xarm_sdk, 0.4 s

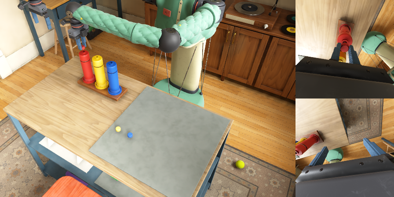R 781 -496 327, 0 0 -100, 0 -100 0, 110. L 751 -211 269, 0 0 -100, -100 -8 0, 25. Base. Camera 1510 827 1080, -56 -43 -71, -60 80 -1
right.set_servo_cartesian([780.9, -495.7, 326.6, 180.0, -0.1, 0.0])
right.set_gripper_position(850)
left.set_servo_cartesian([750.9, -211.1, 268.9, -179.9, 0.0, -85.1])
left.set_gripper_position(190)
base.move(0.0, 0.0, 0.0)

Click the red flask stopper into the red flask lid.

right.set_servo_cartesian([780.8, -496.0, 326.6, 179.9, -0.2, 0.0])
left.set_servo_cartesian([751.0, -211.3, 260.1, -179.9, 0.0, -85.2])
left.set_gripper_position(116)
base.move(0.0, -0.1, 0.0)
